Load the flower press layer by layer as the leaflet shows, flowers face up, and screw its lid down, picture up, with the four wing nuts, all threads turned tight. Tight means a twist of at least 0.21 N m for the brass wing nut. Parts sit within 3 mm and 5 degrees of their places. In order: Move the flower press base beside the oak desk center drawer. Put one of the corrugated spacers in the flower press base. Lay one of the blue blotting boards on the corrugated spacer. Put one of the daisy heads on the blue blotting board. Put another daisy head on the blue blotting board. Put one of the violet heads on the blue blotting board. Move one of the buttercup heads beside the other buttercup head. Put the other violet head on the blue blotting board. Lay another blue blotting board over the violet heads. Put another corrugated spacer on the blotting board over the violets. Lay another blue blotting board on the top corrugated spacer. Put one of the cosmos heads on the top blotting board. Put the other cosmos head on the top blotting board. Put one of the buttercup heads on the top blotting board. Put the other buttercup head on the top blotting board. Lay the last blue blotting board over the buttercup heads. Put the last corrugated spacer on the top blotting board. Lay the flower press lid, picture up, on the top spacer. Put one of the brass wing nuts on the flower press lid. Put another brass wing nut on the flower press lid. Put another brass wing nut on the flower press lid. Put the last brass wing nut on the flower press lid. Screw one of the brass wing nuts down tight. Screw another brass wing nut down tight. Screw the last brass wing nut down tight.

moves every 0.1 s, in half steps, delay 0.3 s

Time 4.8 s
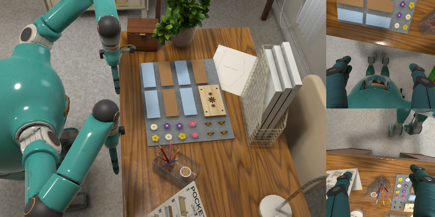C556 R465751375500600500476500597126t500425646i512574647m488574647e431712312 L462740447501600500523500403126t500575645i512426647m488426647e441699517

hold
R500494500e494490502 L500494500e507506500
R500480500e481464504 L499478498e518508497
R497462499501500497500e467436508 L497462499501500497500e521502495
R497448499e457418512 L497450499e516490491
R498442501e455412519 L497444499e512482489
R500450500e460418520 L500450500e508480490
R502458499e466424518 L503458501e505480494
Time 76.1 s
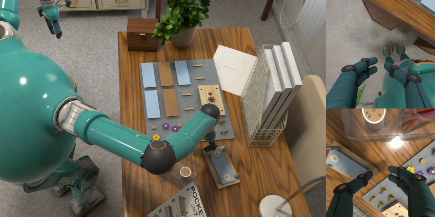C556 R543793405500600500412501548034t500474645i512525646m488525647e502707348 L402735493500600500551500414013t500516646i512486647m488486647e358694550

R413512585501438502500
R427520574501448502500
R446530552501464502500
R467532530500478500500
R485524513500490500500
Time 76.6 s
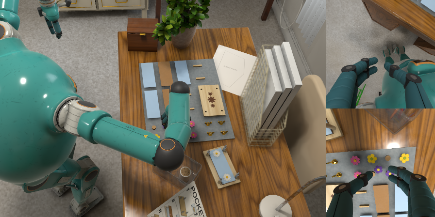C556 R519795429500600500401500484034t500474645i512525646m488525647e509716355 L402735493500600500551500414013t500516646i512486647m488486647e358694550

hold
R500502500
hold
hold
hold
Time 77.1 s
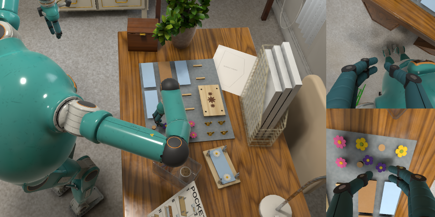C556 R512800434500600500405500470034t500474645i512525646m488525647e514725361 L402735493500600500551500414013t500516646i512486647m488486647e358694550

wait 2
R500506500t500497500i500503500m500502500
R500512500
R500516500t500498500i500502500
R501520502
R500530500
R500536500
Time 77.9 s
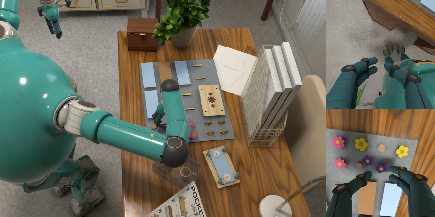C556 R512802434500600500405500470037t500472645i512527646m488527647e514725361 L402735493500600500551500414013t500516646i512486647m488486647e358694550

R500528500
R500516500
hold
R500502500
hold
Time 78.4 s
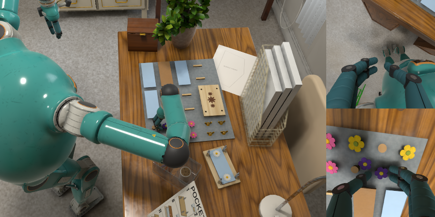C556 R513809435500600500405500470039t500471645i512527646m488527647e515729363 L402735493500600500551500414013t500516646i512486647m488486647e358694550

hold
hold
Rm500501500
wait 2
Rt500505500i500496500m500496500
hold
Rt500505500i500495500m500496500
Rt500505500i500495500m500495500
Rt500504500i500495500m500495500
Rm500496500
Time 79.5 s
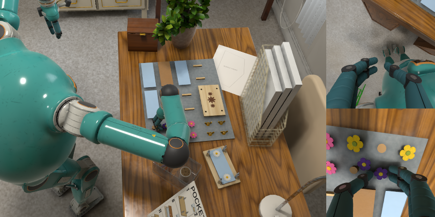C556 R512809434500600500405500470033t500476645i512526647m488525646e515729363 L402735493500600500551500414013t500516646i512486647m488486647e358694550

Rt500501500i500494500m500497500
hold
Rm500500501
Ri500497499m500499500
Rt500510496i500491497m500492497
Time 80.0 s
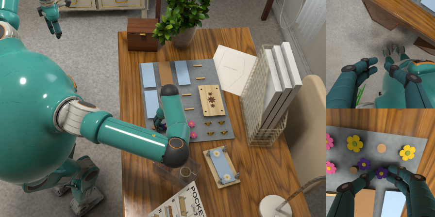C556 R512809434500600500404500470027t500479646i512525647m488520647e515729363 L402735493500600500551500414013t500516646i512486647m488486647e358694550

Rt500518493i500484495m500486495
Rt500519492i500485495m500484494
Ri500487496m500485495
Rt500516493i500488496m500486495
Rt500515494i500489497m500487496
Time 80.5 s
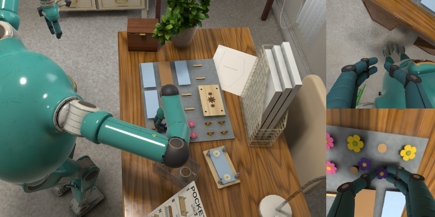C556 R512810435500600500405500470021t500482645i512521646m488519646e515729363 L402735493500600500551500414013t500516646i512486647m488486647e358694550

Rt500514495i500490497m500488496
hold
R500494500t500513495m500489496
R500484500i500491497
R502464499
R507442495498498501500m500490497
R530434480498496501500t500512496
R563442457500496500500
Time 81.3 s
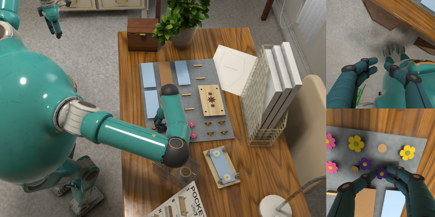C556 R513808434500600500405500470021t500482645i512521646m488519646e515728362 L402735493500600500551500414013t500516646i512486647m488486647e358694550

R587462435500494500500
R600482426500492500500
R605494423500492500500i500492498
R606498422500492500500t500511496
R606500422499492498500m500491497
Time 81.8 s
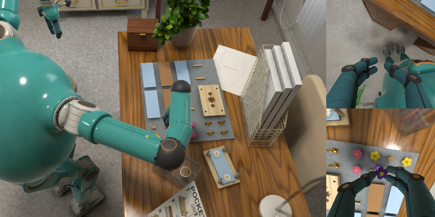C556 R524794426500600500406500467021t500481645i512521646m488519646e509717355 L402735493500600500551500414013t500516646i512486647m488486647e358694550

R605500423499492498500
R598500427499492498500
R583502438499494498500
R562506452499496498500i500493498
R542508469
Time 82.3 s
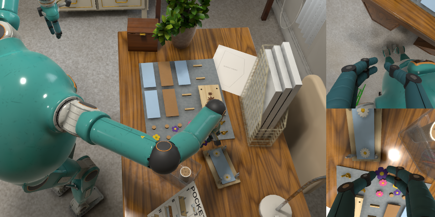C556 R553793405499600500408499460021t500481645i512521646m488519646e506713351 L402735493500600500551500414013t500516646i512486647m488486647e358694550

R523508484499498498500
hold
R502502499
hold
hold
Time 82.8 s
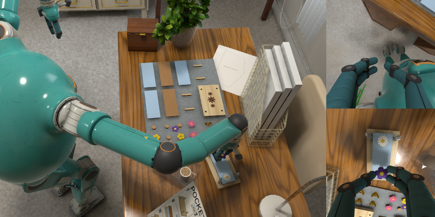C556 R568795394500600500410500457021t500481645i512521646m488519646e509718353 L402735493500600500551500414013t500516646i512486647m488486647e358694550

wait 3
R498510504500488500500
R498524504503478501500
R498538504501482502500e505506507
R498544501500490500500
R501538502
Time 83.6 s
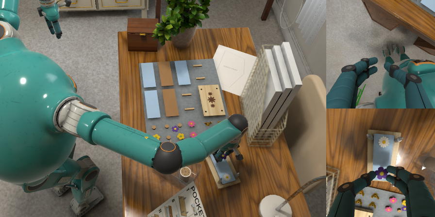C556 R569796394500600500411500454021t500481645i512521646m488519646e509718353 L402735493500600500551500414013t500516646i512486647m488486647e358694550

R499532498
R500520500
R500512500
R502506499
hold
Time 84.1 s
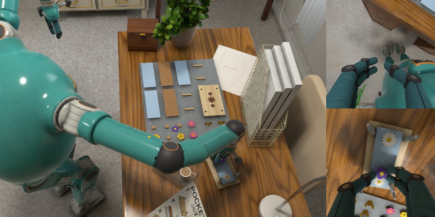C556 R568805395500600500416500446021t500481645i512521646m488519646e510721355 L402735493500600500551500414013t500516646i512486647m488486647e358694550

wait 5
Rt500505498i500496499m500496499
Rt500499500i500499500m500499500
Rt500499500i500502500m500501500
Rt500498500i500503500m500503500
Rt500497500i500504500m500505500
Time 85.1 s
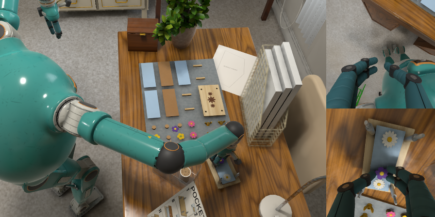C556 R568807395500600500416500446022t500481645i512521646m488519646e511722355 L402735493500600500551500414013t500516646i512486647m488486647e358694550

Rt500493500i500506500m500507500
Ri500504500m500507500
Ri500502500m500506500
Rm500503500
Rt500499500m500501500
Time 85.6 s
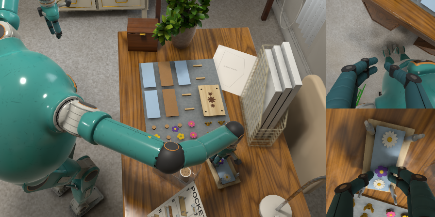C556 R568807395500600500416500446031t500476645i512526646m488523646e511722355 L402735493500600500551500414013t500516646i512486647m488486647e358694550

Rm500499500
hold
R500492500
R500480500
R498462501
R495442503
R475440520
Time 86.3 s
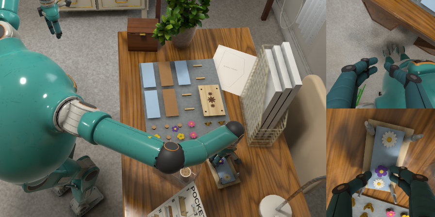C556 R568806395500600500416500446039t500472645i512528646m488527646e510722355 L402735493500600500551500414013t500516646i512486647m488486647e358694550

R439456542
R413478560
R403494567
R402502570
R404506569
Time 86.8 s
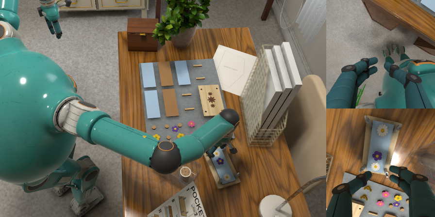C556 R562794399500600500416500446039t500472645i512528646m488527646e507715352 L402735493500600500551500414013t500516646i512486647m488486647e358694550

R411514561
R428524550
R447530536
R470528520
R487520509
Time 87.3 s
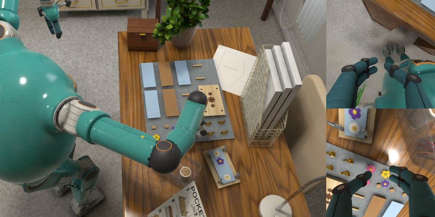C556 R534795418501600500416501446039t500472645i512528646m488527646e506713352 L402735493500600500551500414013t500516646i512486647m488486647e358694550

R495510503
hold
hold
hold
hold
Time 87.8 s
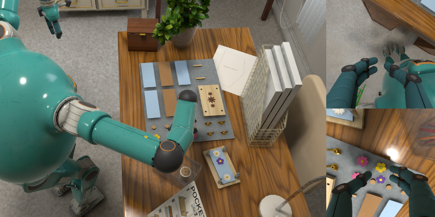C556 R528800422500600500416500446039t500472645i512528646m488527646e509717354 L402735493500600500551500414013t500516646i512486647m488486647e358694550

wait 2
R501514502
R501530502
R500538500
R502538499
R502528499
R500518500
hold
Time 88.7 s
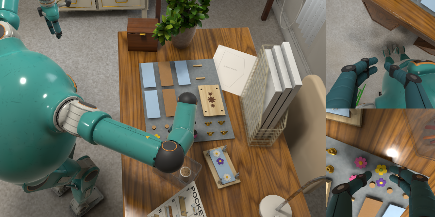C556 R528805422500600500416500446039t500472645i512528646m488527646e510720355 L402735493500600500551500414013t500516646i512486647m488486647e358694550

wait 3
Rm500500501
Ri500500501
Rm500501501
R500502500
hold
hold
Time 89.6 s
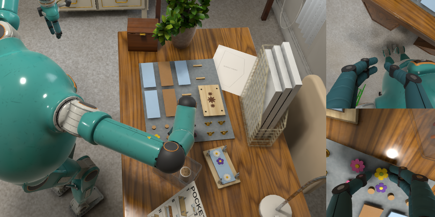C556 R528809422500600500416500446038t500472645i512528647m488527647e511722355 L402735493500600500551500414013t500516646i512486647m488486647e358694550

Rt500505500i500494500m500495500
hold
Rt500505500m500494499
Rt500505500i500493499m500494499
Rt500504500m500496500
Ri500493499
R500502500500500500500t500505498m500497499
Rt500514494i500490496m500490496
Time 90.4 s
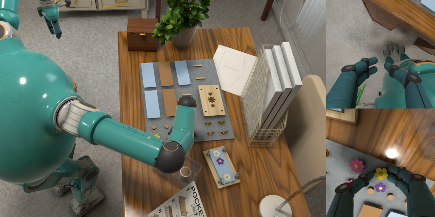C556 R528809422500600500416500446029t500478645i512526647m488521646e511722355 L402735493500600500551500414013t500516646i512486647m488486647e358694550

Rt500521491i500485494m500485494
Rt500517493i500487495m500487495
R500500500t500517493i500487496m500487496
hold
hold
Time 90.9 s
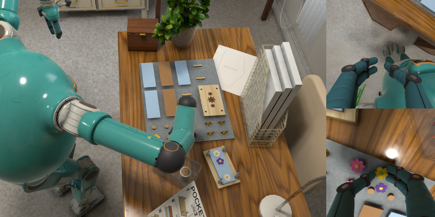C556 R528810422500600500416500446021t500481644i512520646m488518646e511722355 L402735493500600500551500414013t500516646i512486647m488486647e358694550

Rt500516494m500488496
R500494500i500488496
R500484500
R498468501t500515494
R498452501m500489496
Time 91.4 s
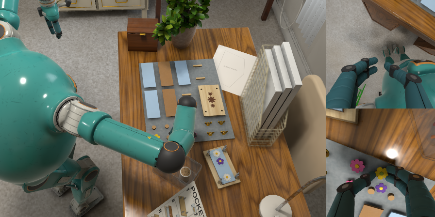C556 R528810422500600500416500446021t500481644i512520646m488518646e511722355 L402735493500600500551500414013t500516646i512486647m488486647e358694550

R480440506i500489497
R449438521t500514495
R421454530500498500500
R403480535
R403506535e519522528
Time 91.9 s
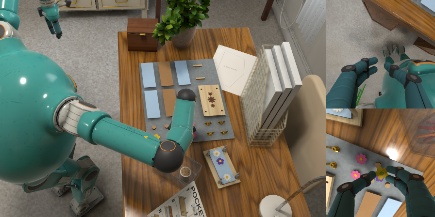C556 R527800423500600500416500446021t500481644i512520646m488518646e509717354 L402735493500600500551500414013t500516646i512486647m488486647e358694550

R420524531i500490497m500490497
R444530521t500513495
R469528512
R485520506
R494510502
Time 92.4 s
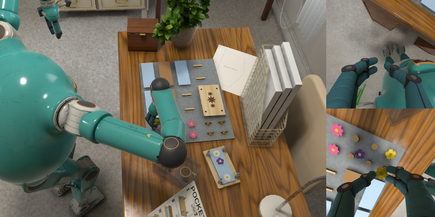C556 R502797432501600500416500445021t500481645i512521646m488518646e512720359 L402735493500600500551500414013t500516646i512486647m488486647e358695550

hold
hold
hold
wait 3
R501514502
R501530502500498500500
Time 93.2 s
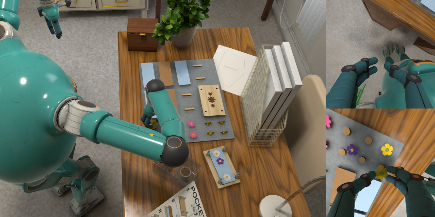C556 R499800433500600500416500445021t500481645i512521646m488518646e514724361 L402735493500600500551500414013t500516646i512486647m488486647e358695550

R501538502
R503534501
R500526500
R500516500
R500508500
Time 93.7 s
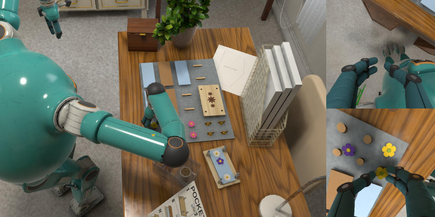C556 R500806433500600500417500445021t500481645i512521646m488518646e515727362 L402735493500600500551500414013t500516646i512486647m488486647e358695550

hold
hold
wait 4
Rt500506498i500495499m500495498
Rt500501500i500499500m500499500
Rt500499500i500501500m500501500
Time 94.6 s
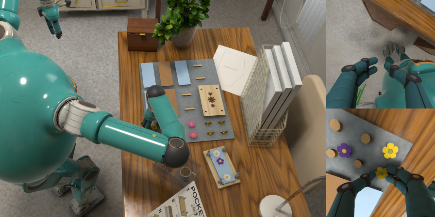C556 R500809433500600500417500445021t500481645i512521646m488518646e515729363 L402735493500600500551500414013t500516646i512486647m488486647e358695550

Rt500498500i500503500m500503500
Rt500497500i500504500m500504500
Rt500497500i500504500m500504500
hold
hold
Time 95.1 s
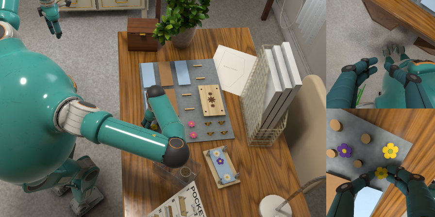C556 R500809433500600500417500445026t500478645i512523647m488521646e515729363 L402735493500600500551500414013t500516646i512486647m488486647e358695550

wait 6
R500492500
R500476500
R500454500t500498500i500499500m500501500
R498434501i500499500m500502500
R501430502t500498500i500499500
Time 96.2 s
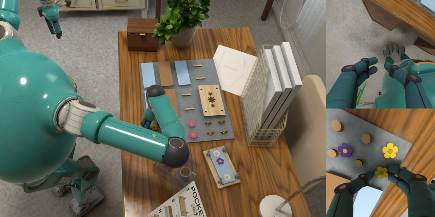C556 R500808433500600500417500445032t500476645i512526647m488524646e515729363 L402735493500600500551500414013t500516646i512486647m488486647e358695550

R501446502i500501500
R500468500i500501500
R500486500
hold
hold
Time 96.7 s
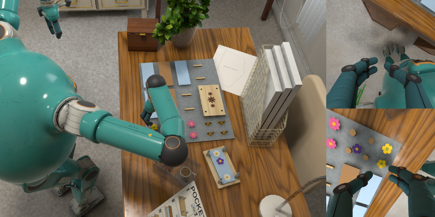C556 R500793433501600500417500445035t500474645i512526646m488526646e513722360 L402735493500600500551500414013t500516646i512486647m488486647e358695550

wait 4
Rt500497501i500502501m500503501
Rt500485504i500514503m500514503
Rt500471505i500530504m500530504
Rt500460500i500536500m500540500
Rt500466496i500533497
Rt500479495i500521496m500520496
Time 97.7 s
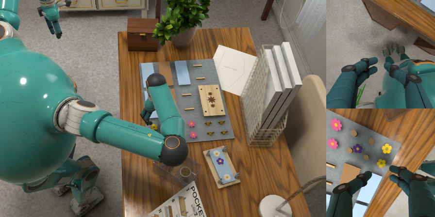C556 R500792433500600500417500445044t500469647i512530648m488530648e513721360 L402735493500600500551500414013t500516646i512486647m488486647e358695550

hold
hold
hold
R514502500500490500500t500509500i500492500m500492500
R530502498500478500500t500513500i500489500m500489500
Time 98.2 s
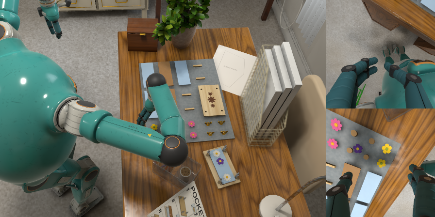C556 R500792433500600500417500445126t500425646i512573647m488572647e513721360 L402735493500600500551500414013t500516646i512486647m488486647e358695550

R548506496500460500500t500511499i500489499m500490499
R558510496500442500500t500508499i500490499m500490499
R563514496498434501500t500506500i500489500m500490500
R558520496500432500500t500506500i500488500m500488500
R551532496500434500500t500506500i500488500m500488500
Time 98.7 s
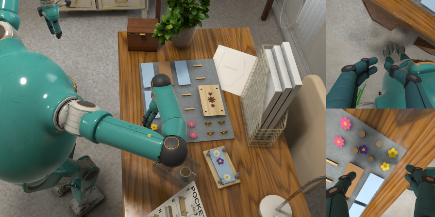C556 R506793433500600500427500432109t500437646i512562647m488563647e512721359 L402735493500600500551500414013t500516646i512486647m488486647e358695550

R545538495499440498500t500507500i500488496m500489497e505508507
R532536497499456498500t500508500i500488490m500488491e506508508
R517524500502474499500t500508500i500487485m500487485e503512505
R506514498t500509497i500489488m500488487e500504500
Rt500509493i500497494m500497494e500502500
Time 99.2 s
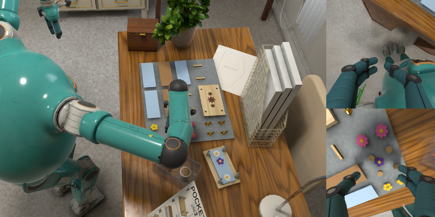C556 R520800432499600499478499402082t500446645i512545646m488545646e513723360 L402735493500600500551500414013t500516646i512486647m488486647e358695550

Rt500509490i500497498m500497498
Rt500512487m500498499
R500502500500498500500t500510495i500497499m500499499
Rt500509500i500491497m500493497
Rt500497501i500499500m500499500
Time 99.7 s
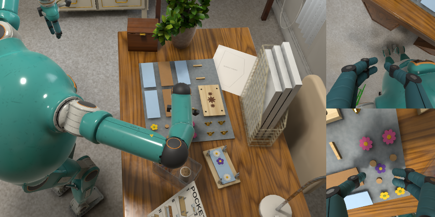C556 R523803432500600500490500401053t500461639i512531631m488531632e513724360 L402735493500600500551500414013t500516646i512486647m488486647e358694550

Rt500498496i500502501
Rt500499495
Rt500501498i500499499m500498499
Rt500501499i500501500m500501500
R498506501t500501500m500501500
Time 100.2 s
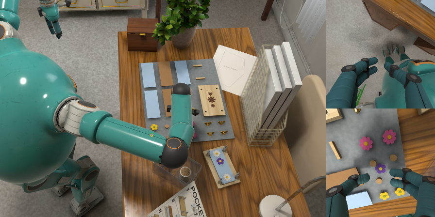C556 R523803432500600500491500400041t500468632i512526630m488527630e513724360 L402735493500600500551500414013t500516646i512486647m488486647e358694550

R498512501
R498518501
R500522500
R500532500
R498538501
R498532501
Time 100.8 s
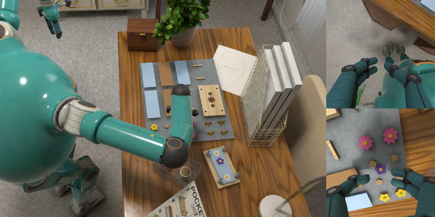C556 R522806432500600500491500400041t500470630i512528631m488528630e514726361 L402735493500600500551500414013t500516646i512486647m488486647e358694550

R500518500
R500508500
hold
hold
hold
